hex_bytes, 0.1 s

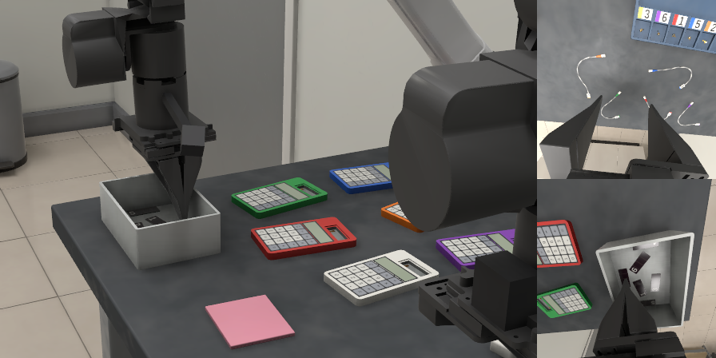R -86 411 869, 3 100 1, -89 3 -45, 0. L 200 322 421, 2 100 -1, 39 -2 -92, 75. Camera 434, 1 39 92, 100 -1 0

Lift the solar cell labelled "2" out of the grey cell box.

7FF7F981D800800800FFF800800800800800800000
